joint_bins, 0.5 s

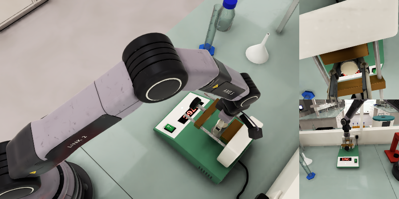R joints -18 51 88 0 42 63, 480 156 157, -1 0 -100, -70 -71 1, 29. Camera 268 -144 889, 1 47 -88, 100 -4 -1

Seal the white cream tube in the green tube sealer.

128 129 128 128 128 128 116
